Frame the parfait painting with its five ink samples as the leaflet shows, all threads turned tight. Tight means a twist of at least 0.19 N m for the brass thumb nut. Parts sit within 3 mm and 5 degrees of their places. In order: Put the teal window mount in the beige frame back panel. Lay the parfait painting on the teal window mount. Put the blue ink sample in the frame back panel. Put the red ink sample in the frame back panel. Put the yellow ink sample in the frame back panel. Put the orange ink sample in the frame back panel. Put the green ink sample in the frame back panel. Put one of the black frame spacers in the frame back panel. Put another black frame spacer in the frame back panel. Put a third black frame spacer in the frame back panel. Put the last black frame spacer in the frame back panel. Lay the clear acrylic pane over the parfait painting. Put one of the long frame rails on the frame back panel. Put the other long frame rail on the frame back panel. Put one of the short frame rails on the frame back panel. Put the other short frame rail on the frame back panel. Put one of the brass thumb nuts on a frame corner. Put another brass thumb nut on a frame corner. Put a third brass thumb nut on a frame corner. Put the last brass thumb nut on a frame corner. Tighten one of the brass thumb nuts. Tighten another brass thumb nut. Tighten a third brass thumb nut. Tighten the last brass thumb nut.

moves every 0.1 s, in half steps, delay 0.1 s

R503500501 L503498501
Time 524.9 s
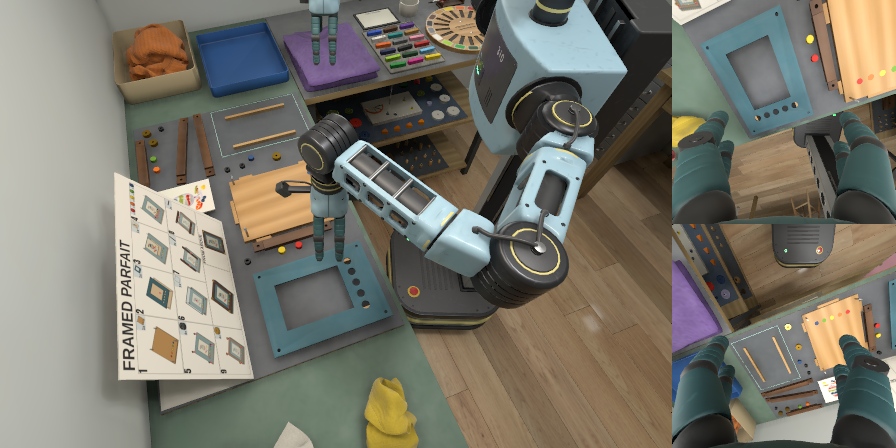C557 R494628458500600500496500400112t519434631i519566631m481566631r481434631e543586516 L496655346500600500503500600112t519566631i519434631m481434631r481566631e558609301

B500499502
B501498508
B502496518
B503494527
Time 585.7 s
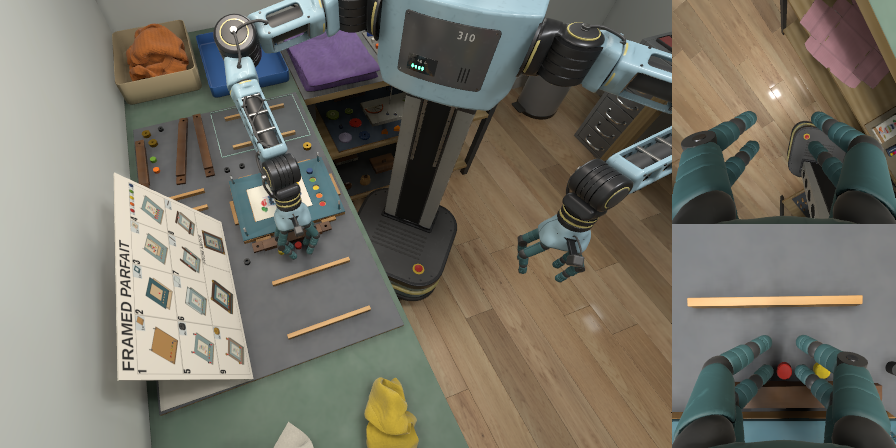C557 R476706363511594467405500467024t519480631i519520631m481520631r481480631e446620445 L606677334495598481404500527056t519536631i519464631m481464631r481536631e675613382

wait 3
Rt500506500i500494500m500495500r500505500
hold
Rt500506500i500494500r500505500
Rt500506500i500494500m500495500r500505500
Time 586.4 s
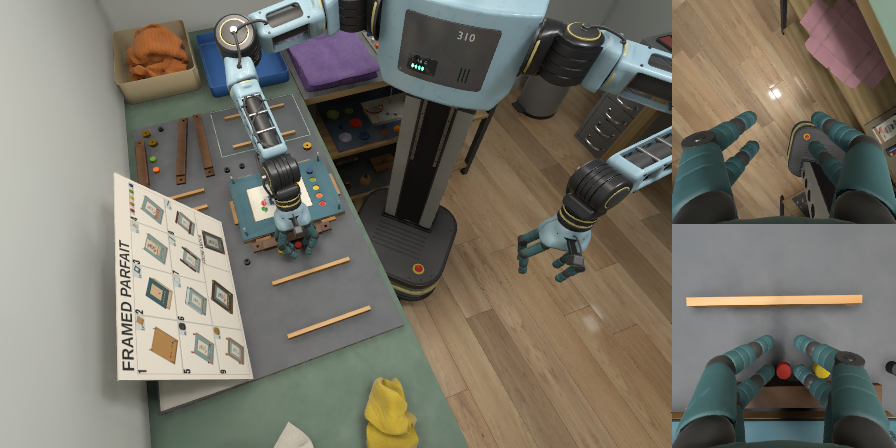C557 R476706363511594467405500467015t519485631i519516631m481517631r481483631e446620445 L606677334495598481404500527056t519536631i519464631m481464631r481536631e675613382

Rt500506500i500494500m500498500r500502500
Rt500506500i500494500m500501500r500500499
Rt500506500i500494500m500501500r500500499
Rt500505500i500494500
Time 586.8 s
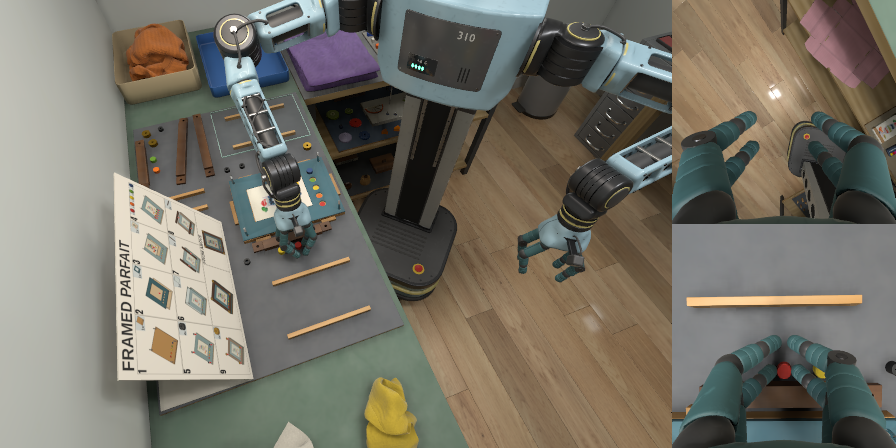C557 R476706363511594467405500467002t519492631i519510631m481517631r481484631e446620445 L606677334495598481404500527056t519536631i519464631m481464631r481536631e675613382

Rt500502499i500497499m500495499r500504499
Rt500504497i500493496m500490497r500509497
Rt500502498i500496497m500493498r500506499
hold
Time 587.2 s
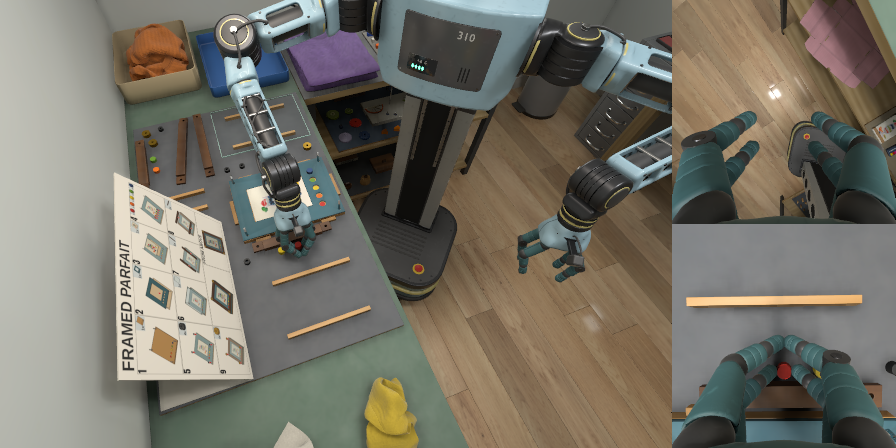C557 R476706363511594467405500467000t519494631i519507631m481515631r481485631e446620445 L606677334495598481404500527056t519536631i519464631m481464631r481536631e675613382

Rm500495498
hold
hold
R501486502
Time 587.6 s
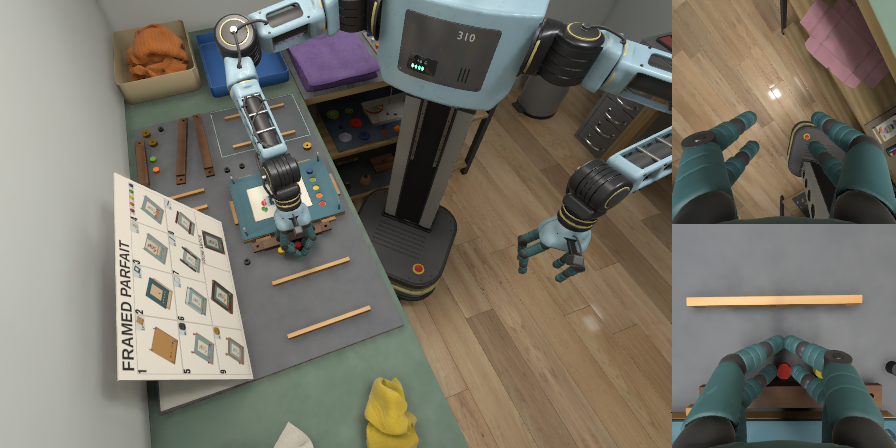C557 R476706363511594467405500467000t519494631i519507631m481515631r481485631e446620445 L606677334495598481404500527056t519536631i519464631m481464631r481536631e675613382

R502472506500498500500
R508458518500490500500
R517454541500476500500
R535460579500454500500e483478557
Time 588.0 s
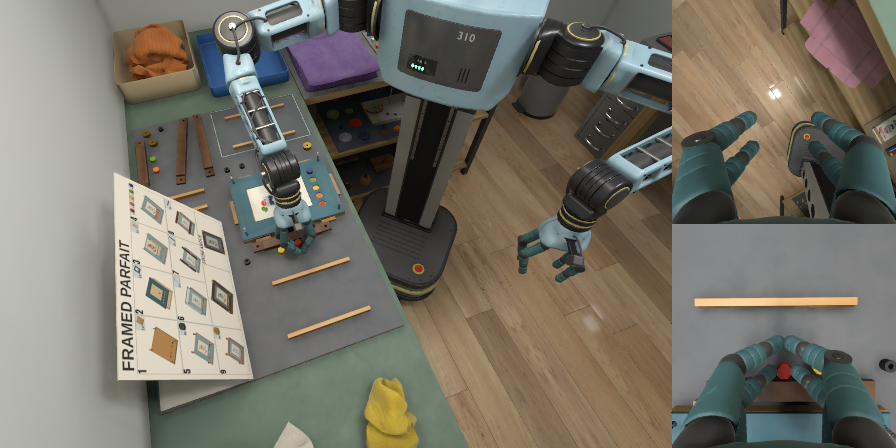C557 R476703364512594468406500466000t519494631i519507631m481515631r481485631e445619447 L606677334495598481404500527056t519536631i519464631m481464631r481536631e675613382

R549472614500434500500e481478575
R559486636502422499500
R560498640502420499500
R552506619502432499500
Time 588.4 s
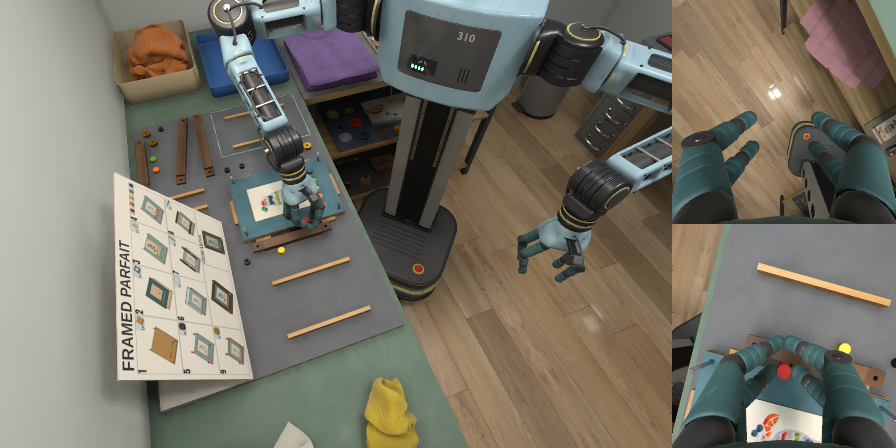C557 R484697383522594474425499433000t519494631i519507631m481515631r481485631e441615463 L606677334494598481404500527056t519536631i519464631m481464631r481536631e675613383

R540510592502448499500
R523508555502468499500
hold
hold
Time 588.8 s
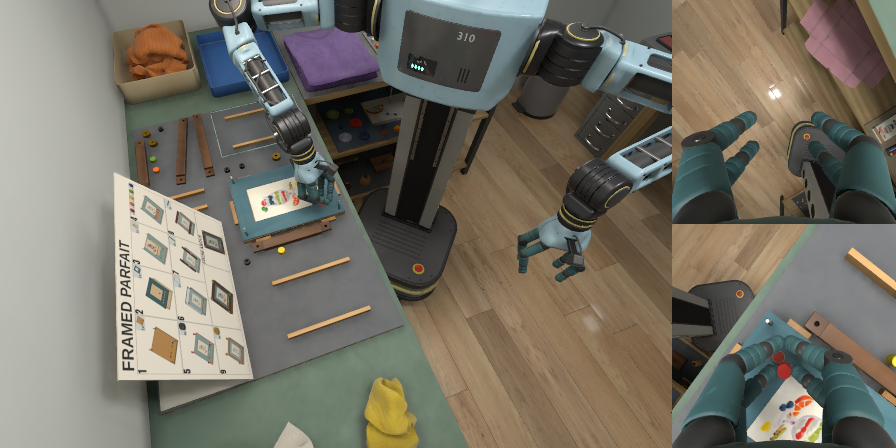C557 R490699397529594481448499415000t519494631i519507631m481515631r481485631e441616469 L606677334495598481404500527056t519536631i519464631m481464631r481536631e675613382

hold
hold
hold
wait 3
R511508495
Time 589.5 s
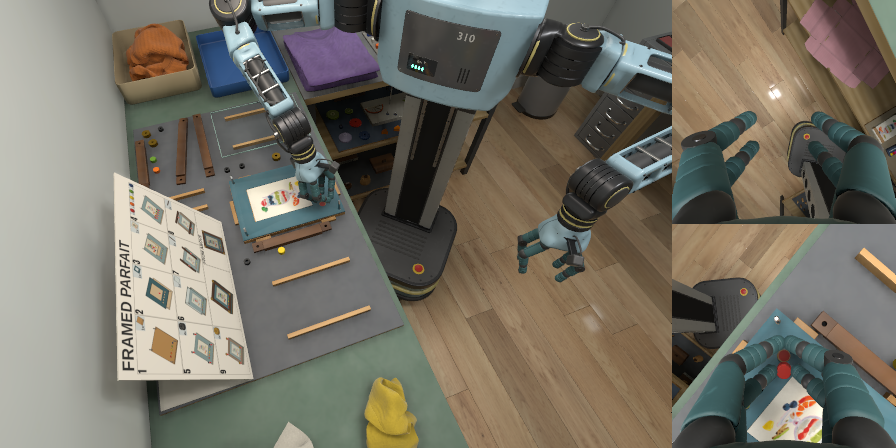C557 R491699398529594482449500414000t519494631i519507631m481515631r481485631e441616469 L606677334495598481404500527056t519536631i519464631m481464631r481536631e675613382

R520516492
R520518492
R511514495
R504510500
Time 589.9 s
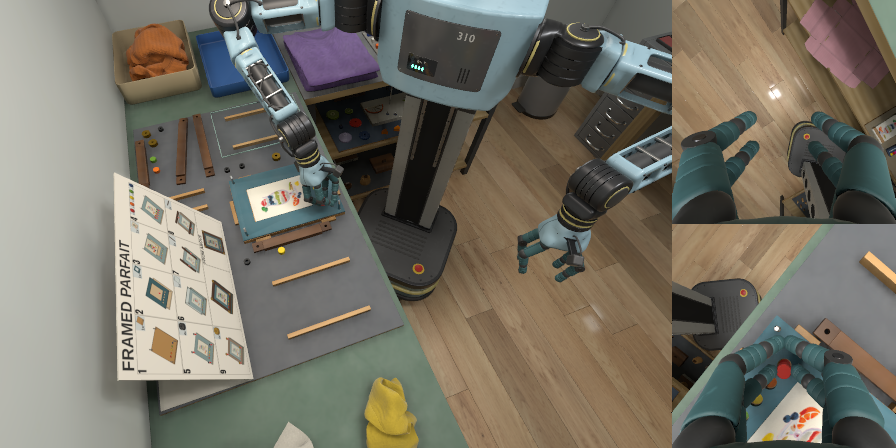C557 R493701396529594483449500414000t519494631i519507631m481515631r481485631e441617465 L606677334495598481404500527056t519536631i519464631m481464631r481536631e675613382

R501506502
R501504502
Rt500501499i500497498
hold
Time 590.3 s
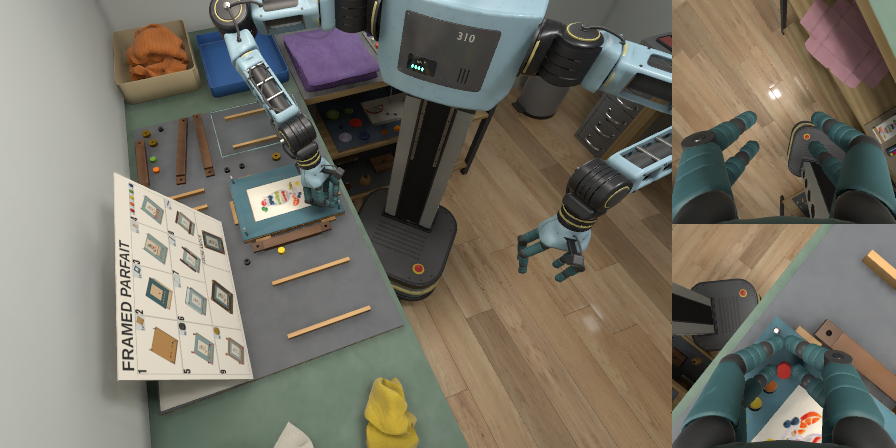C557 R493702396529594482449500414000t519494630i519507630m481515631r481485631e441618465 L606677334495598481404500527056t519536631i519464631m481464631r481536631e675613382

hold
Rt500502499i500497499
Rr500505498
Rt500498500i500501500m500498499r500503499
Rt500491501i500508501m500502500r500498500
Rt500486501i500513501m500505500r500495500
Ri500513501m500505500r500494500
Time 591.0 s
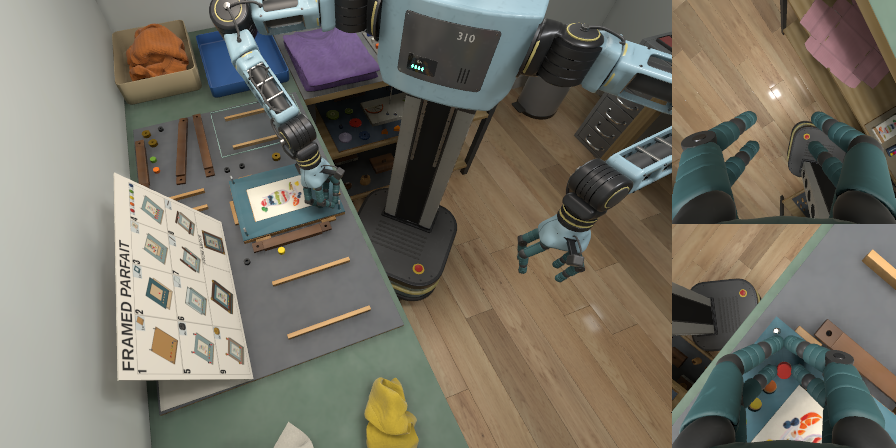C557 R493702396529594482449500414001t519491630i519509630m481516631r481484631e441618465 L606677334495598481404500527056t519536631i519464631m481464631r481536631e675613382

hold
Rt500497500i500504500r500498500
hold
hold
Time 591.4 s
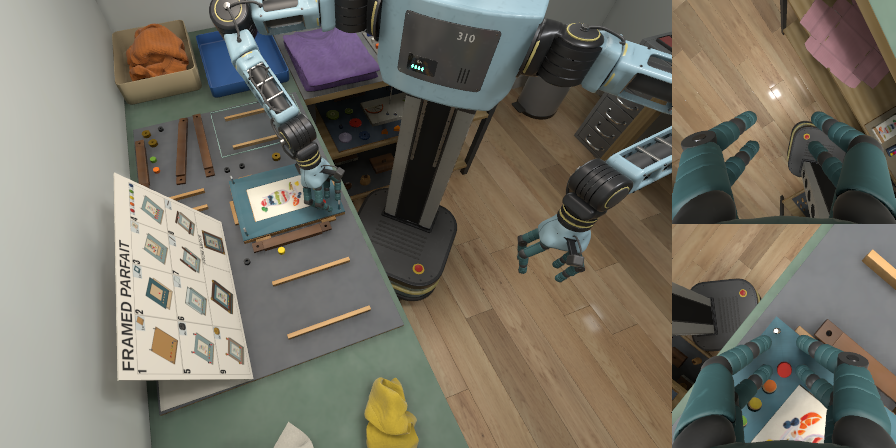C557 R493702396529594482449500414025t519479631i519521631m481521631r481479631e441618465 L606677334495598481404500527056t519536631i519464631m481464631r481536631e675613382

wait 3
R501488502t500488500i500512500m500512500r500488500
R499474503
R497454497500502500500
R491438489500506500500
R472428464500520500500e498472501
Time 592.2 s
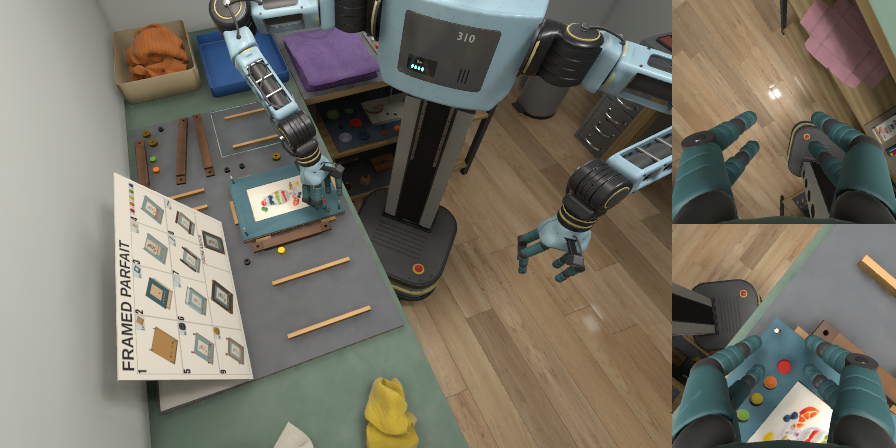C557 R493698396529594482448500415047t519468631i519532631m481532631r481468631e441616467 L606677334495598481404500527056t519536631i519464631m481464631r481536631e675613382

R451424434500536500500
R429442406500552500500
R415464390500560500500
R411490385500564500500
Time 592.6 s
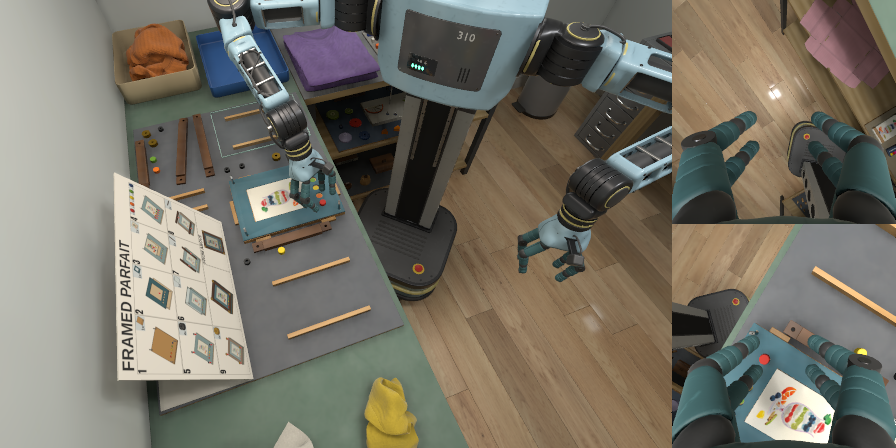C557 R484686384525594477431500428049t519467631i519533631m481533631r481467631e441612463 L606677334495598481404500527056t519536631i519464631m481464631r481536631e675613382

R412510387498562501500e511500426
R421536399498558501500e515508427
R432558415496548502500e518518428
R454570446496534502500
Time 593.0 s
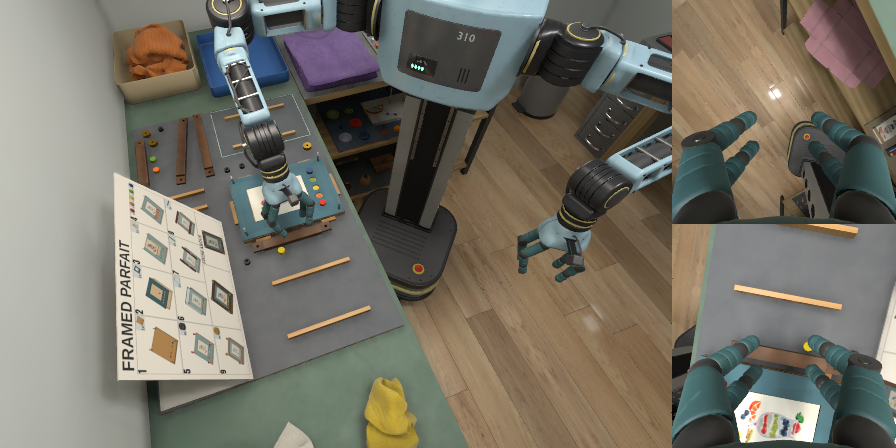C557 R470688365516594470410501456049t519467631i519533631m481533631r481467631e444613450 L606677334495598481404500527056t519536631i519464631m481464631r481536631e675613382

R472566470
R488546492498508501500
hold
hold
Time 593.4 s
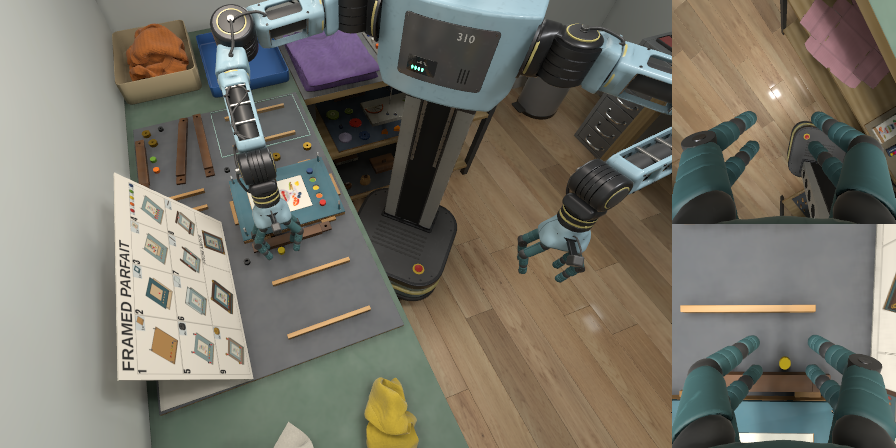C557 R465699359512594468406501467049t519467631i519533631m481533631r481467631e445617446 L606677334495598481404500527056t519536631i519464631m481464631r481536631e675613383

R501500502
hold
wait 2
R501516502t500505500i500495500m500495500r500505500
R502532504
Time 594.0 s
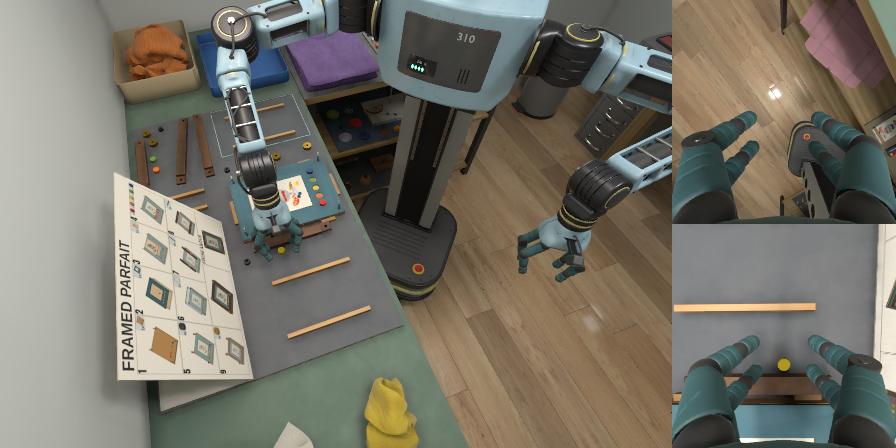C557 R465699359512594468406500467049t519467631i519533631m481533631r481467631e445617446 L606677334495598481404500527056t519536631i519464631m481464631r481536631e675613383

R502540504501500502500t500505500i500495500m500495500r500505500
R500536504t500505500i500495500m500495500r500506500
R499524503t500505500i500495500m500495500r500506500
Rt500505500i500494500m500495500r500506500
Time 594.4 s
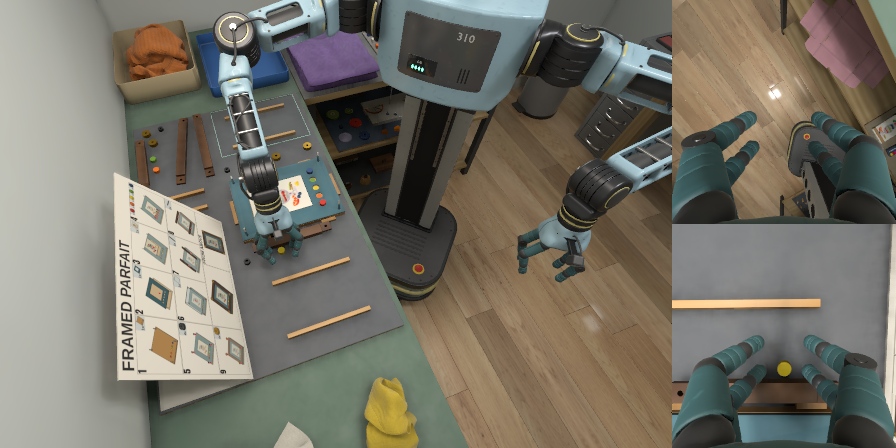C557 R465705359511594468406500467037t519474631i519527631m481527631r481473631e446620444 L606677334495598481404500527056t519536631i519464631m481464631r481536631e675613383

R501504502t500505500i500494500m500495500r500506500
Rt500505500i500494500m500495500r500506500
R501500502t500505500i500494500m500495500r500506500
Rt500505500i500494500m500495500r500506500
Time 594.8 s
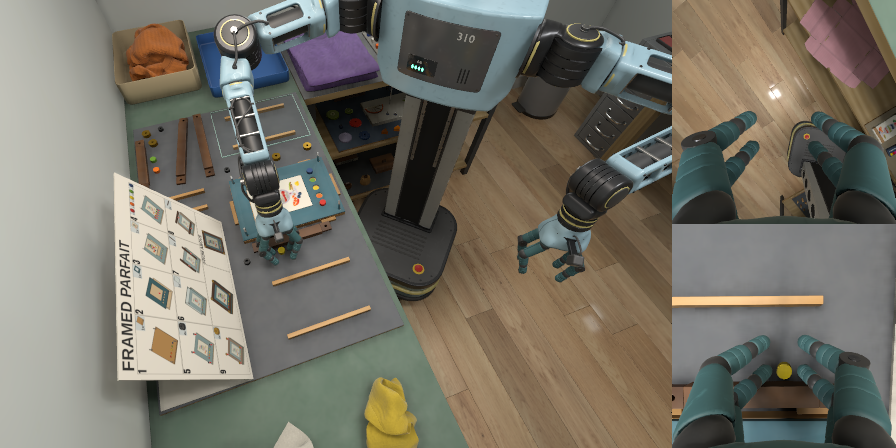C557 R465706359511594468406500467024t519480631i519520631m481521631r481480631e446620444 L606677334495598481404500527056t519536631i519464631m481464631r481536631e675613383

Rt500505500i500494500m500495500r500506500
Rt500505500i500494500m500495500r500506500
Rt500505500i500494500m500495500r500506500
Rt500505500i500494500m500499500r500501500
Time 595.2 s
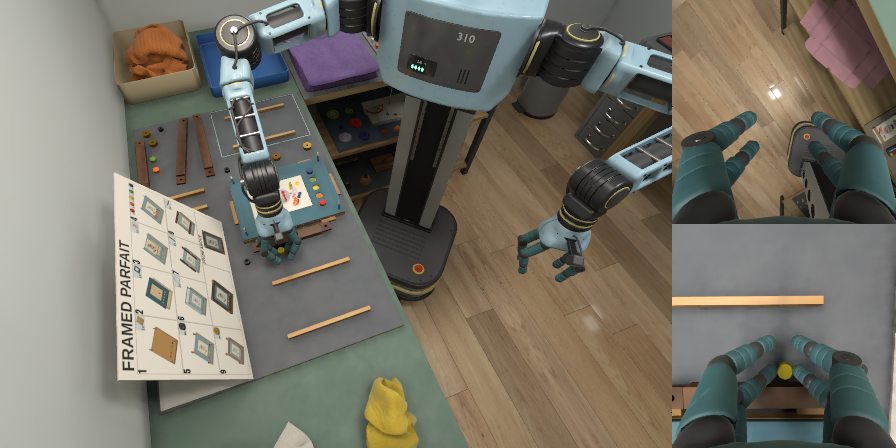C557 R465706359511594468406500467012t519486631i519514631m481517631r481485632e446620444 L606677334495598481404500527056t519536631i519464631m481464631r481536631e675613383

Rt500505500i500494500
Rt500505500i500494500m500500499r500500499
Rt500505500i500494500
Ri500498500m500498499r500503499
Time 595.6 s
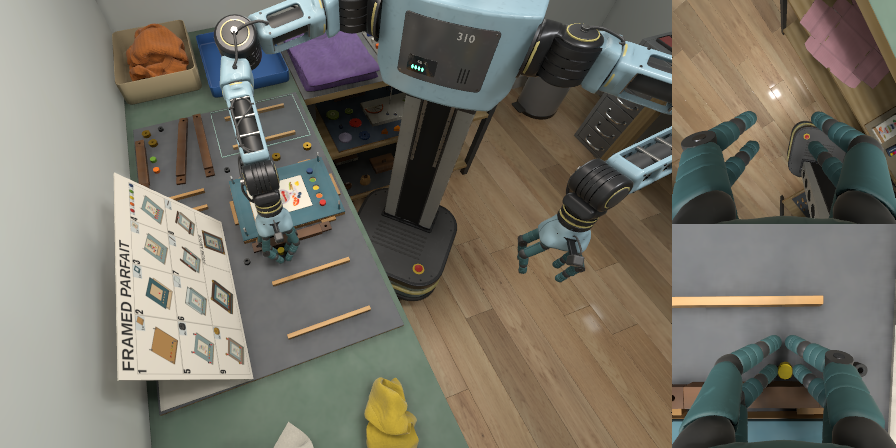C557 R465706359511594468406500467000t519491631i519507631m481518632r481485632e446620444 L606677334495598481404500527056t519536631i519464631m481464631r481536631e675613383

R501494502t500503498i500495497m500492498r500508497
R501482502t500503497i500494496m500491497r500510497
R502466506500498500500t500502498i500496497m500493498r500507498
R506450515500492500500
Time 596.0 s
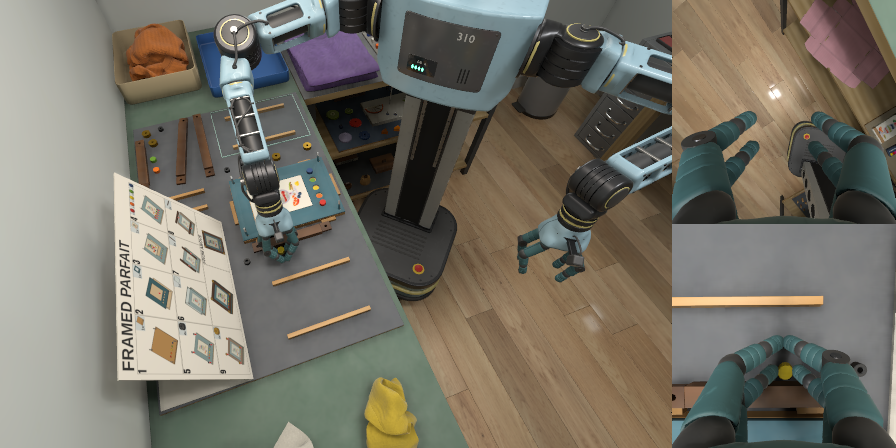C557 R465705359511594468406500467000t519493630i519506630m481517631r481487631e446619445 L606677334495598481404500527056t519536631i519464631m481464631r481536631e675613383

R515442537500476500500
R530444572500452500500e480470562
R544454605499428498500
R554470629499414498500
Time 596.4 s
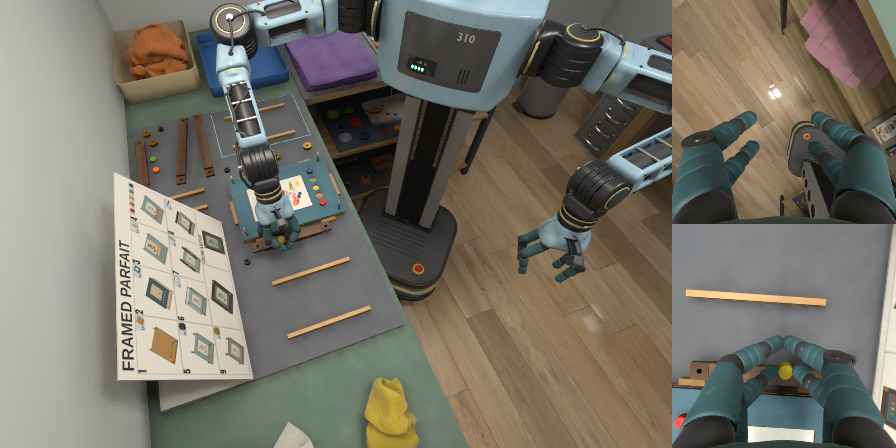C557 R468696366516594470413499451000t519493630i519506630m481517631r481486631e443615454 L606677334495598481404500527056t519536631i519464631m481464631r481536631e675613383

R556484641501406497500
R558494645502404499500
R557502643502404499500
R553510638502408499500
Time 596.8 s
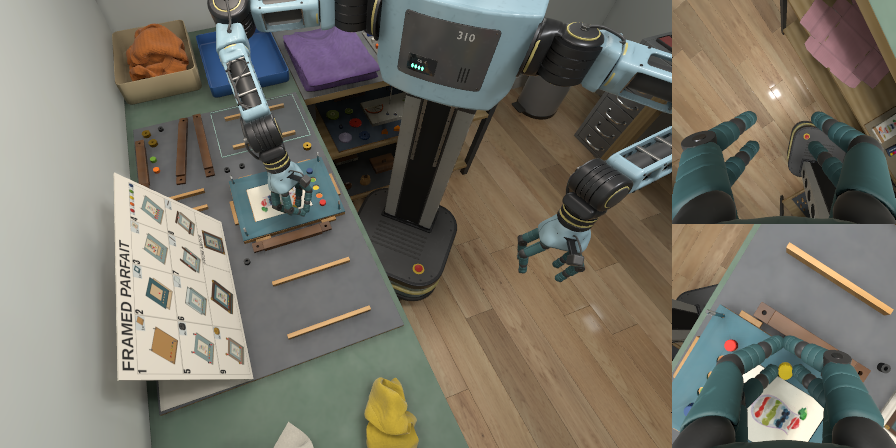C557 R478693390529594482450499414000t519493630i519506630m481517631r481486631e441615471 L606677334495598481404500527056t519536631i519464631m481464631r481536631e675613382

R548520625504418498500
R535530596504436498500
R522532564502458499500
R512524534502478499500
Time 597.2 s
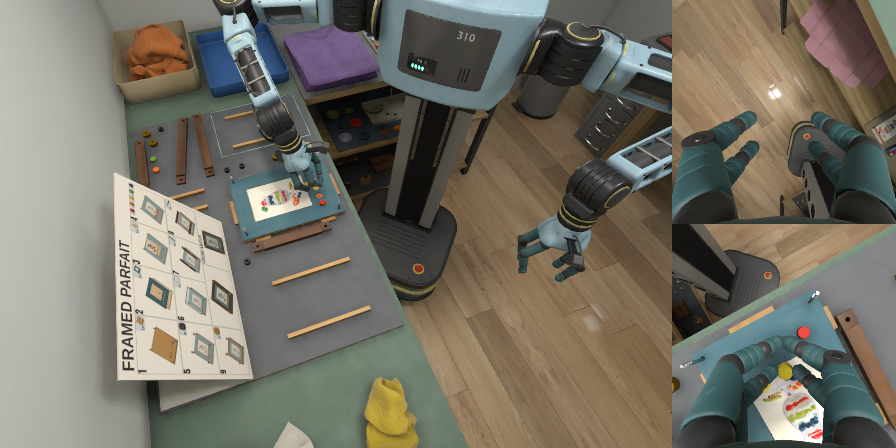C557 R485696410534594497492499400000t519493630i519506630m481517631r481486631e442616478 L606677334495598481404500527056t519536631i519464631m481464631r481536631e675613382

hold
hold
hold
hold
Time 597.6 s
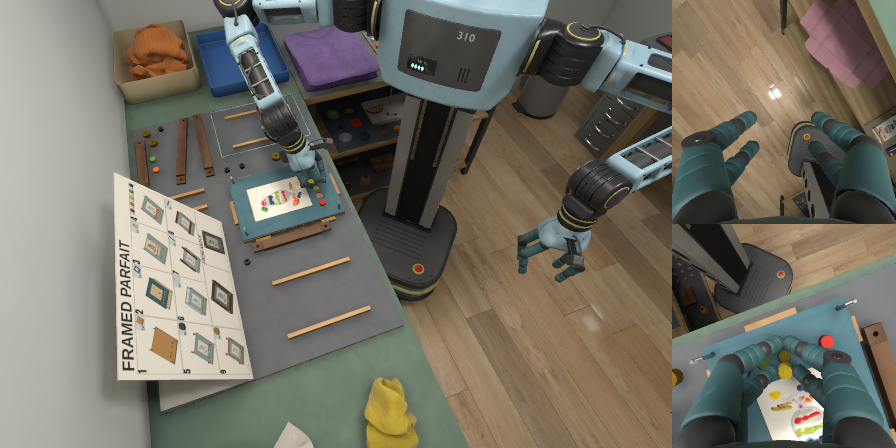C557 R486699413534594500498500400000t519493630i519506630m481517631r481486631e442616478 L606677334495598481404500527056t519536631i519464631m481464631r481536631e675613382

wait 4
R508504503e498494494
R516510502
R519514503
R516514502
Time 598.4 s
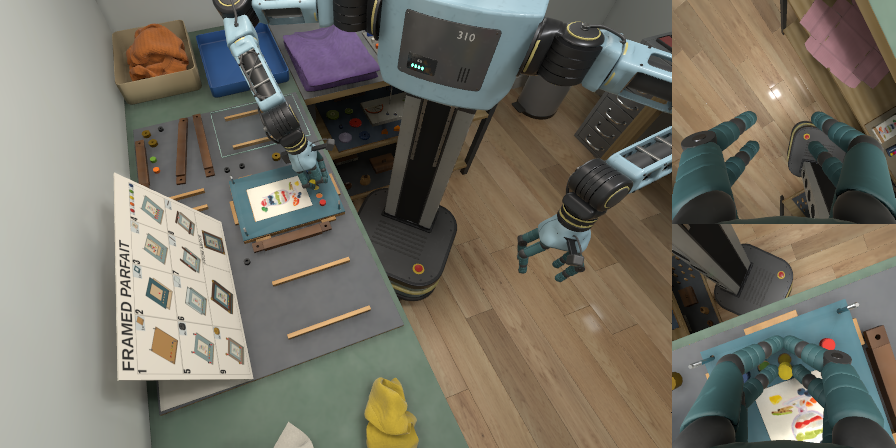C557 R488700413534594500498500400000t519493630i519506630m481517631r481486631e442616477 L606677334495598481404500527056t519536631i519464631m481464631r481536631e675613382

R510512502
R505508502
R501506502
R501506502
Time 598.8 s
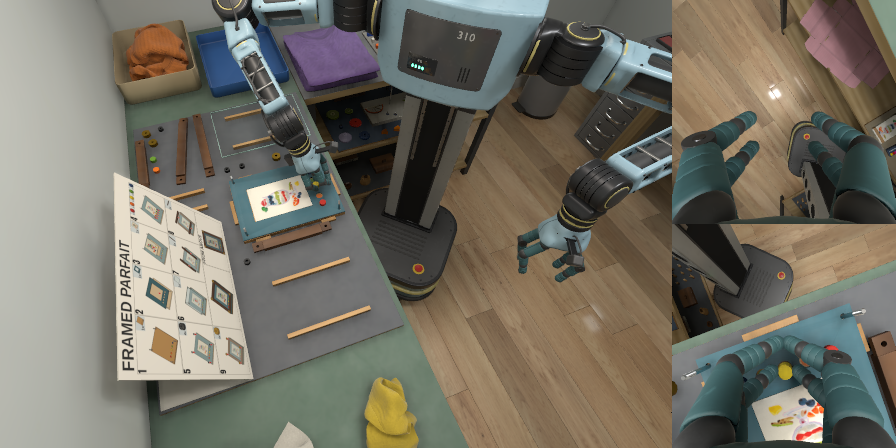C557 R489702413534594500498500400000t519493630i519506630m481517631r481486631e442617476 L606677334495598481404500527056t519536631i519464631m481464631r481536631e675613382

hold
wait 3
Rt500500499i500498499m500495498r500505498
Rt500494500i500505500m500499499r500500499
Rt500488501i500512501m500503500r500495500
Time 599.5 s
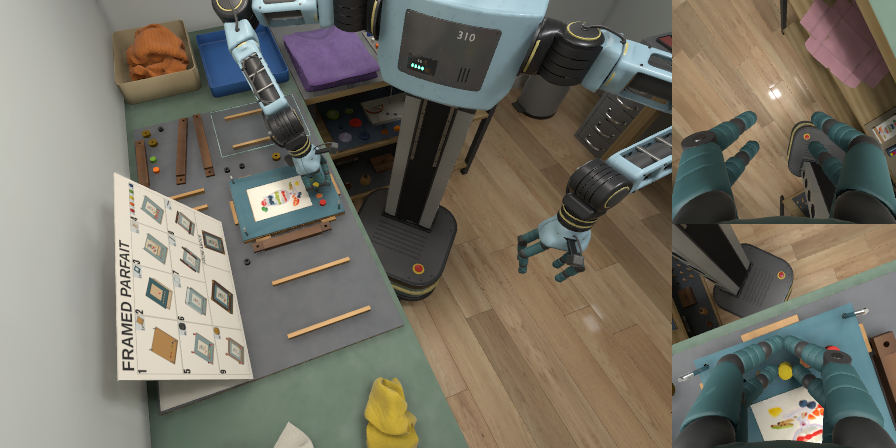C557 R489703413534594500498500400000t519492630i519506630m481517631r481486631e442617475 L606677334495598481404500527056t519536631i519464631m481464631r481536631e675613382

Rt500487501i500515501m500504500r500493500
Rt500491501m500504500r500493500
Rr500496500
hold
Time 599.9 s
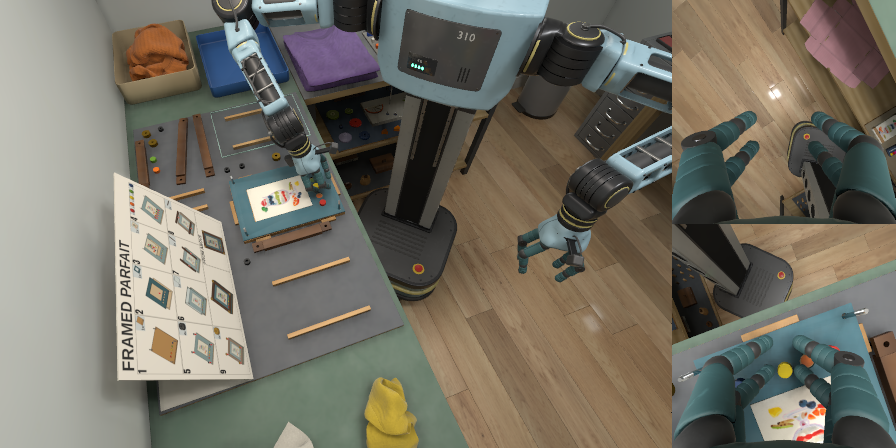C557 R489703413534594500498500400022t519480631i519518631m481520631r481481631e442617475 L606677334495598481404500527056t519536631i519464631m481464631r481536631e675613382

Ri500501500
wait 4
R501488502t500488500i500512500m500511500r500488500
R499474503m500512500
R486456504499508498500
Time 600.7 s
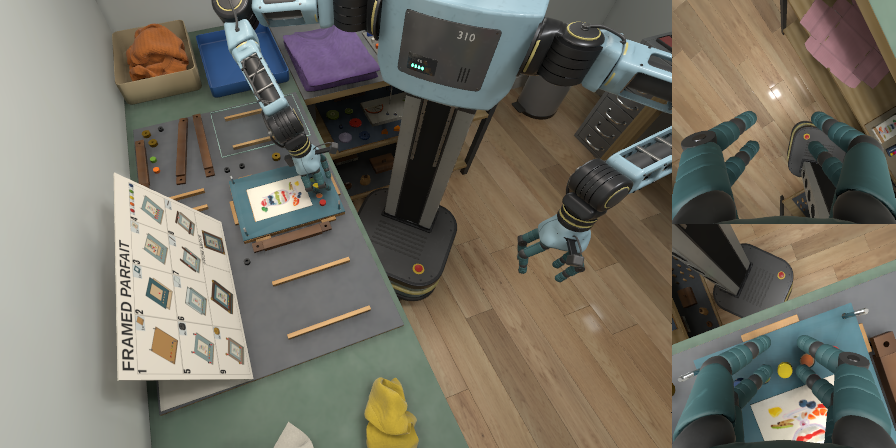C557 R489702413534594500498500400035t519474631i519525631m481525631r481475632e442616476 L606677334495598481404500527056t519536631i519464631m481464631r481536631e675613382

R467444505498522496500
R428442508500548494500
R391446513498572490500
R360460517495590489500
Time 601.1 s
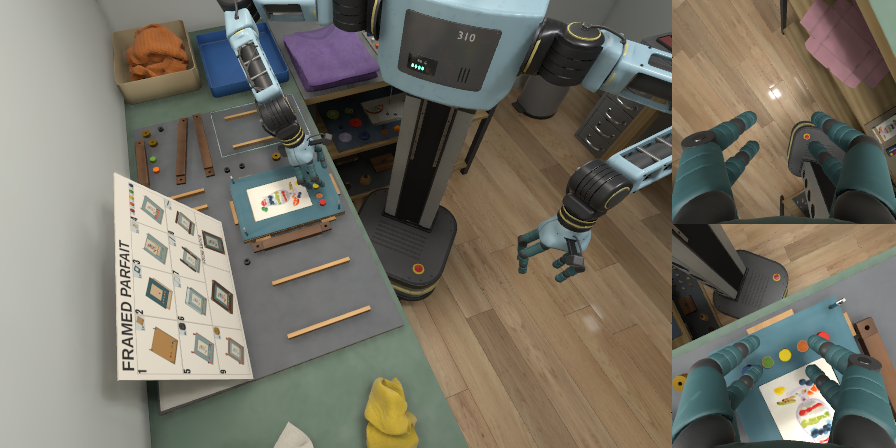C557 R482693413536593493482500402049t519467631i519533631m481533631r481467631e444614489 L606677334494598481404500527056t519536631i519464631m481464631r481536631e675613382

R348474520493598488500
R342486520491602489500e545506583
R342494522492602490500
R341498523490602491500
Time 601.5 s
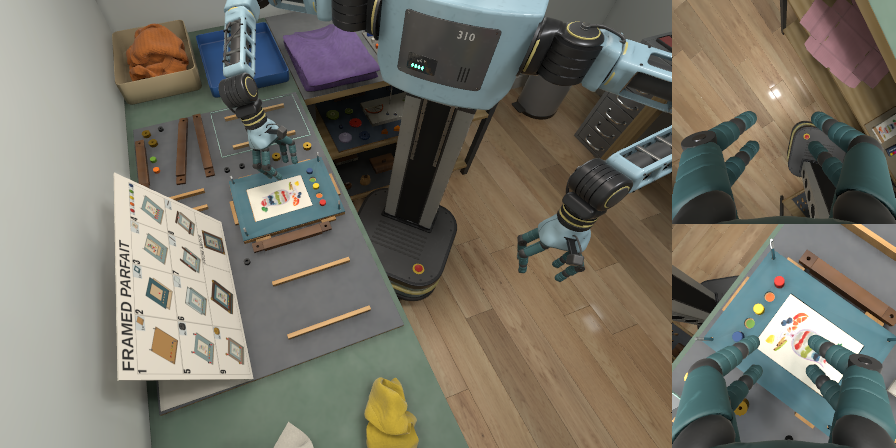C557 R456688415532590470432500427049t519467631i519533631m481533631r481467631e451614505 L606677334495598481404500527056t519536631i519464631m481464631r481536631e675613382

R341500525489602494500
R340500527488602496500
R341498529487604499500
R341498529486604502500e508502510
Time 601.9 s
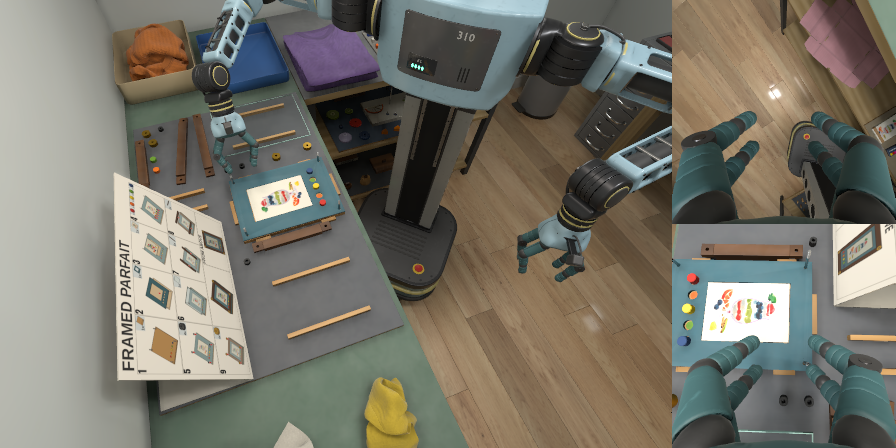C557 R428688418512586451402501478049t519467631i519533631m481533631r481467631e455614510 L606677334495598481404500527056t519536631i519464631m481464631r481536631e675613382

R344498530486604504500e500500500
R346500530488602507500e494500492
R346500531489602509500
R348504531488602512500
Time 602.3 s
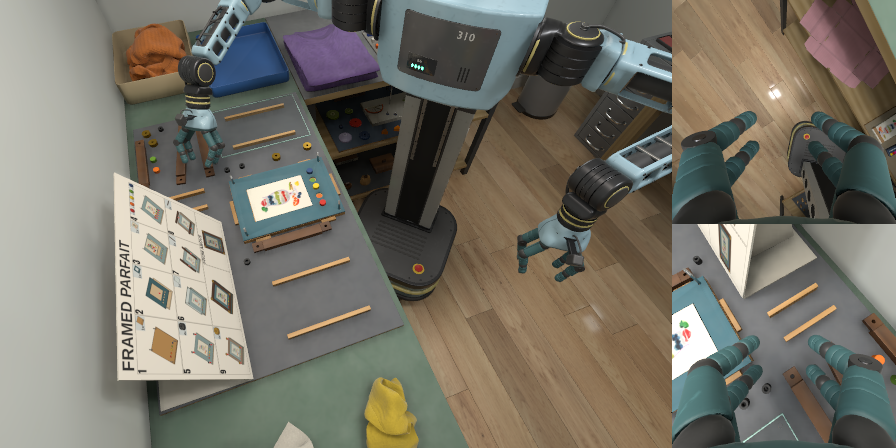C557 R401688423479582447407501538049t519467631i519533631m481533631r481467631e454614509 L606677334495598481404500527056t519536631i519464631m481464631r481536631e675613382

R352510529488600512500
R360522528490596513500
R370532526493590514500
R402542519496568512500
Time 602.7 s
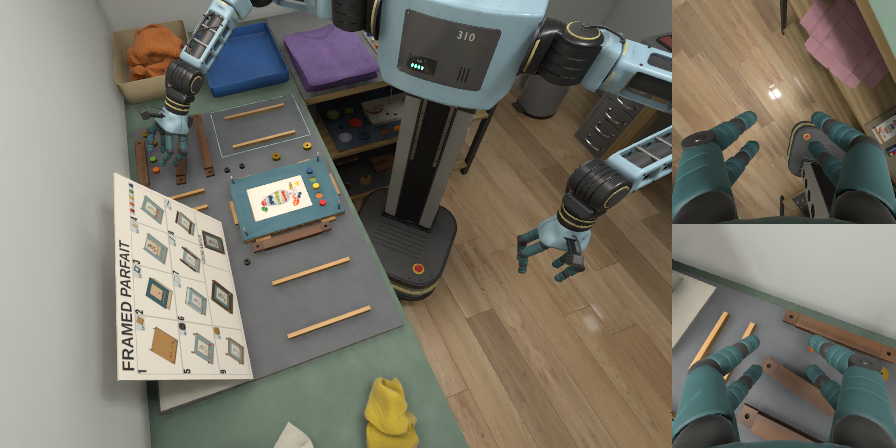C557 R375690428449578464443501582050t519467631i519533631m481533631r481467631e448614498 L606677334495598481404500527056t519536631i519464631m481464631r481536631e675613382

R435546510498546510500
R469534504
R489518500500510504500
hold
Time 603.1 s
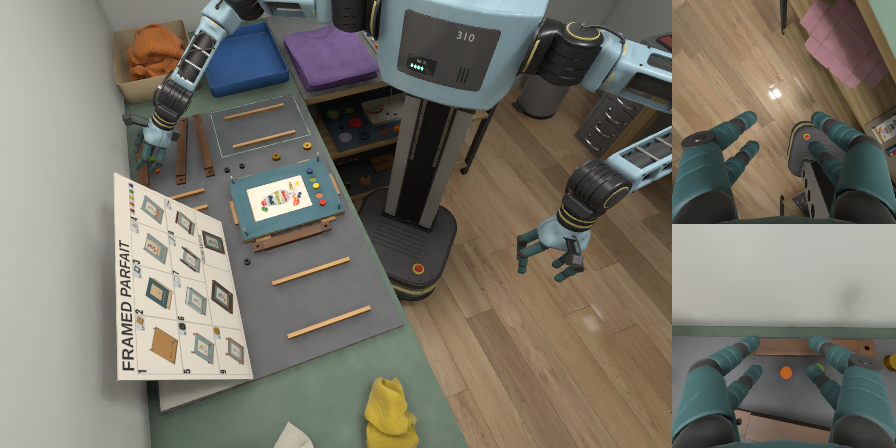C557 R364697430438575477466500594050t519467631i519533631m481533631r481467631e444616490 L606677334495598481404500527056t519536631i519464631m481464631r481536631e675613382

hold
R503498501
hold
hold
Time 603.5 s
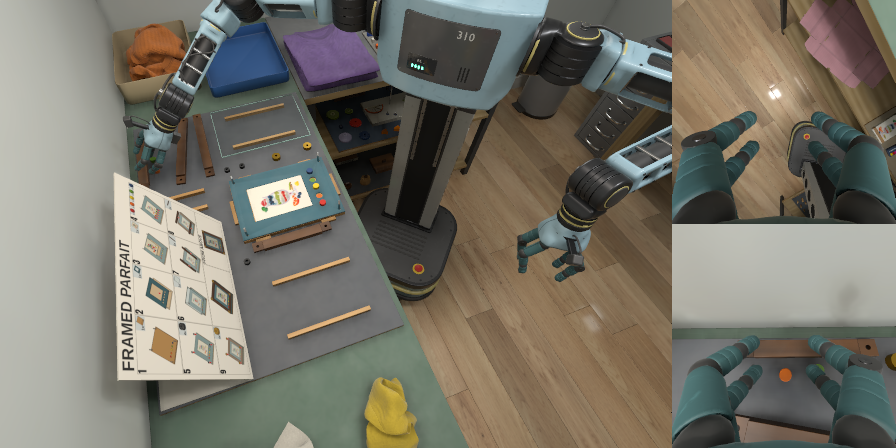C557 R363698430437574478467500594050t519467631i519533631m481533631r481467631e444616489 L606677334495598481404500527056t519536631i519464631m481464631r481536631e675613382

hold
R503516503t500505500i500495500m500495500r500505500
R505532507
R505540507t500505500i500495500m500495500r500506500
R503534503t500505500i500495500m500495500r500506500
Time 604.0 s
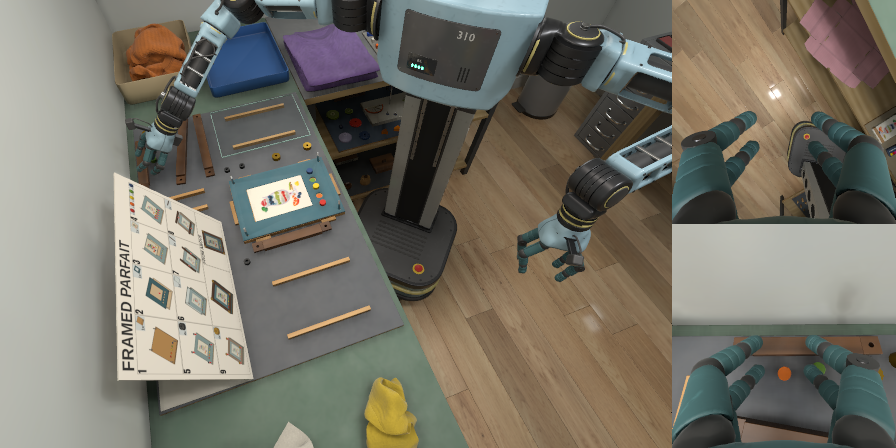C557 R364702431437574478467500594041t519472631i519529631m481529631r481471631e444617487 L606677334495598481404500527056t519536631i519464631m481464631r481536631e675613382

R503522501t500505500i500495500m500495500r500506500
R503512501t500505500i500495500m500495500r500506500
Rt500505500i500495500m500495500r500506500
Rt500505500i500495500m500495500r500506500
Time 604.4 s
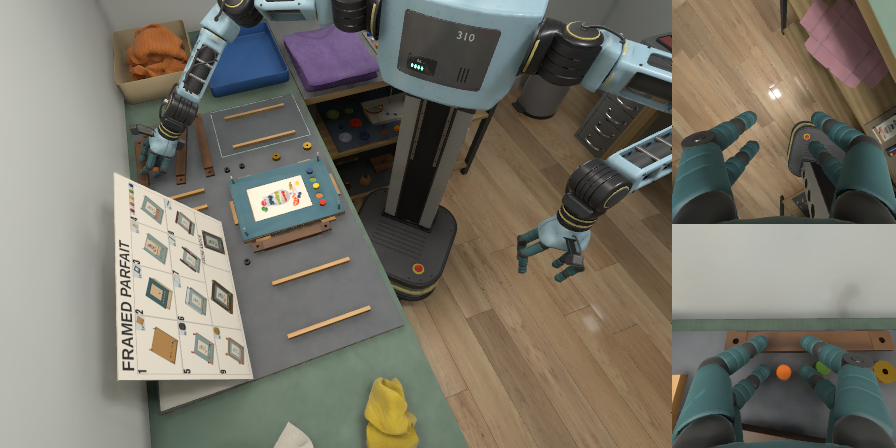C557 R364705431437574478467500594030t519477631i519524631m481524631r481478631e443618485 L606677334495598481404500527056t519536631i519464631m481464631r481536631e675613382

Rt500505500i500495500m500495500r500506500
Rt500505500i500495500m500495500r500506500
Rt500505500i500495500m500495500r500506500
Rt500505500i500495500m500495500r500506500
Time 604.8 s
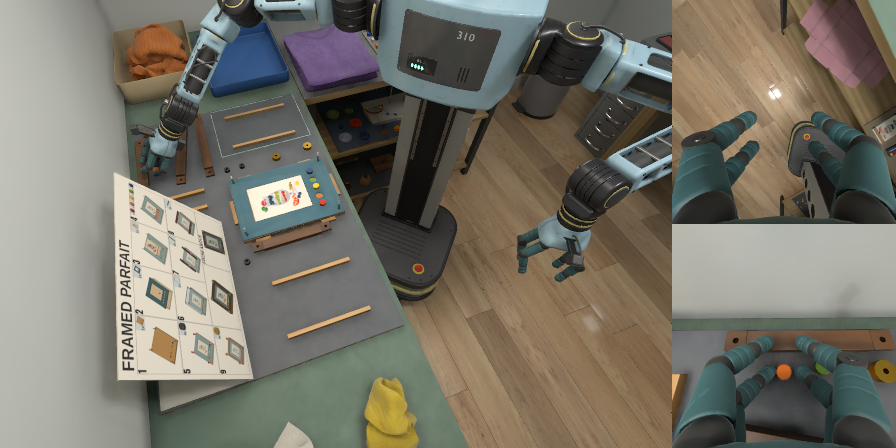C557 R364705431437574478467500594019t519483631i519518631m481518631r481484631e443618485 L606677334495598481404500527056t519536631i519464631m481464631r481536631e675613382

Rt500505500i500495500m500495500r500506500
Rt500505500i500495500m500500499r500501500
Rt500505500i500495500m500500499r500501499
Rt500505500i500495500
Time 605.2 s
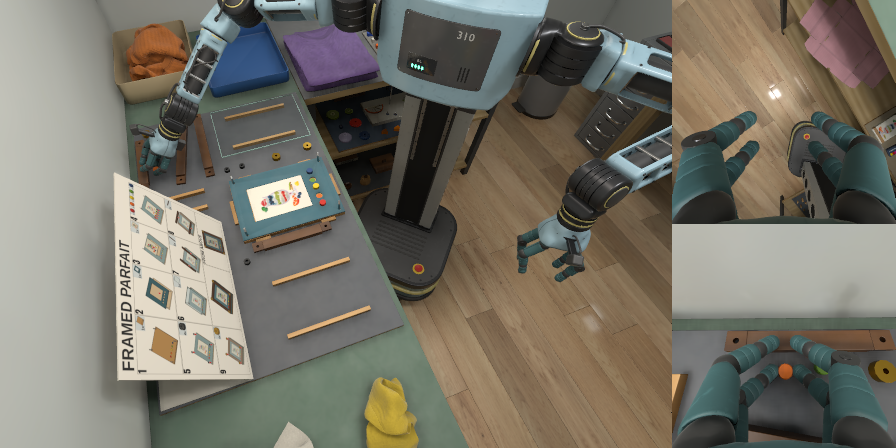C557 R364705431437574478467500594007t519489631i519513631m481518631r481486632e443618485 L606677334495598481404500527056t519536631i519464631m481464631r481536631e675613382

Rt500505500i500495500r500501499
Rt500505500i500495500m500501500
R503494501i500495500
R503482501t500502499i500498499m500498500r500504499
